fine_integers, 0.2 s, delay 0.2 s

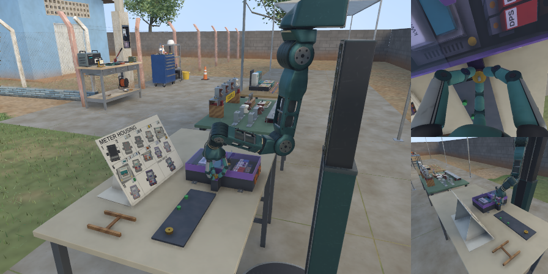R 358 74 75, -4 -11 -99, -70 71 -5, 20, tips 0 -18 151, 15 8 151, -18 10 151. Base. Camera 7 1110 646, 34 -88 -34, -93 -36 0
35788,7365,7469,11543,-28366,1321,2000,0,-1755,15060,1470,849,15094,-1764,1019,15141,0,0,0

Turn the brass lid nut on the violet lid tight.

35880,7474,7649,11410,-28417,1411,2699,0,-2196,15114,1798,1080,15084,-2117,1207,15190,1,-1,2
